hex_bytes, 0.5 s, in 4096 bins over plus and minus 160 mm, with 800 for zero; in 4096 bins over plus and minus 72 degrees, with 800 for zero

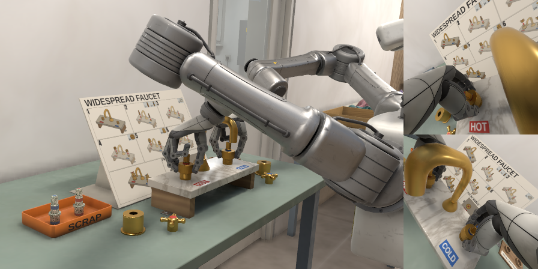R 95 321 1280, 1 100 -1, -97 1 24, 32, tips 15 26 134, 26 74 136, 7 74 135, -11 44 68. L -24 321 1113, 0 100 -1, 97 0 -24, 32, tips 15 -26 134, 26 -74 135, 7 -74 135, -11 -43 68. Base. Camera 428, 1 21 98, 100 -5 0

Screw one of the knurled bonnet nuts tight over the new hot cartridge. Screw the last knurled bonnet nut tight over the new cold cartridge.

8088078007FD807E5FD6B8008008008008008008008008008008117C27EC80C8057F67FBE59D6A7F78038028008008008008008008007F37CD8017FF7FF
